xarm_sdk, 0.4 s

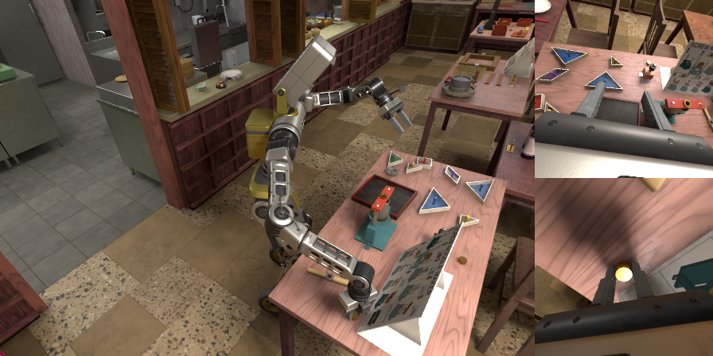R 342 -612 18, 0 0 -100, 83 56 0, 27. L 526 38 369, 63 -44 -64, -57 -82 1, 60. Base. Camera 223 -1200 1009, -18 78 -60, 98 19 -6
right.set_servo_cartesian([341.6, -612.4, 17.9, -179.8, -0.2, 123.8])
right.set_gripper_position(210)
left.set_servo_cartesian([526.4, 37.9, 369.4, 179.5, -50.2, -34.4])
left.set_gripper_position(462)
base.move(0.0, 0.0, 0.0)

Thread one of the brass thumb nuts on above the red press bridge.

right.set_servo_cartesian([341.7, -610.2, 39.9, -179.8, -0.2, 124.3])
right.set_gripper_position(2)
base.move(0.1, -0.1, 0.0)
